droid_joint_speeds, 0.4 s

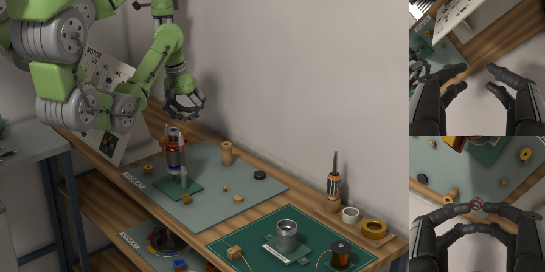R joints -28 7 43 63 127 130 33, 541 22 174, 19 -1 -98, -57 81 -12, 15, tips 18 -15 131, 18 16 131, -18 6 131, -18 -7 130. L joints 3 25 76 13 119 150 -10, 606 224 336, 0 -1 -100, 58 81 0, 33, tips 18 25 146, 18 -24 146, -18 -25 147, -18 24 147. Torso joints 796. Base. Camera -329 -1300 927, 51 73 -46, 81 -59 -5

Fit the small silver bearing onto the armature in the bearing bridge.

[-0.01, -0.60, 0.55, 0.32, -0.44, 0.46, -0.39, 1.00, 0.000, 0.000, 0.000, 0.000, 0.000, 0.000, 0.000, 0.000, 0.000, 0.000, 0.000, 0.000, 0.00, 0.00, 0.00, 0.00, 0.00, 0.00, 0.00, 0.74, 0.000, 0.000, 0.000, 0.000, 0.000, 0.000, 0.000, 0.000, 0.000, 0.000, 0.000, 0.000, 0.000, 0.000, 0.000, 0.000]
